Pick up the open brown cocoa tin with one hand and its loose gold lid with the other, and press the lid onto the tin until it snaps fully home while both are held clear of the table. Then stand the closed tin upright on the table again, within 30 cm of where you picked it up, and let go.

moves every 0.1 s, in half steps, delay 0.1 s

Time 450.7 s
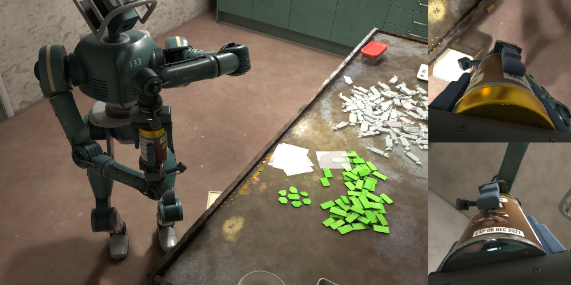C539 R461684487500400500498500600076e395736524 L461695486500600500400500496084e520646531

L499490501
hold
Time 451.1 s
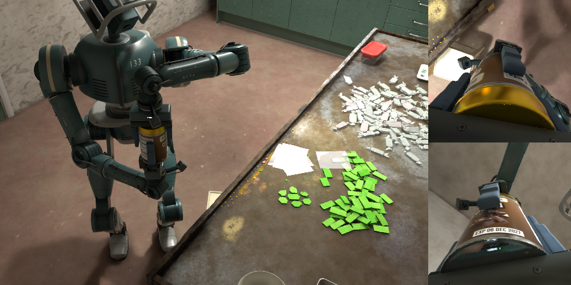C539 R460683487499400500498500600076e395736524 L461694486500600500400500496084e520646531

L500500500500500500500
hold
hold
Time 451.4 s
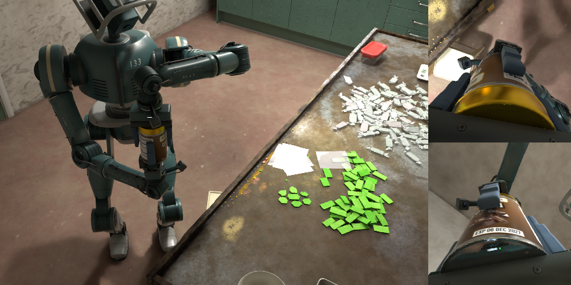C539 R460683487499400500498500600076e395736524 L461694486500600500400500496084e520646531

hold
hold
L500496500500500500511
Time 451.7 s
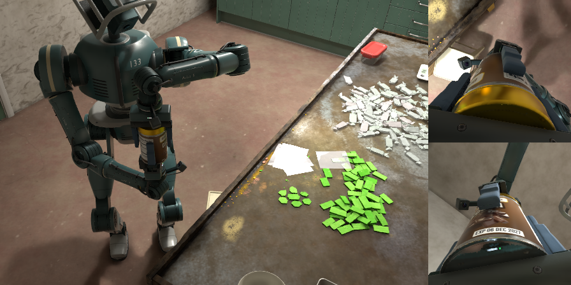C539 R460684487499400500498500600076e395736524 L461694486501600500400501496084e520646531

hold
hold
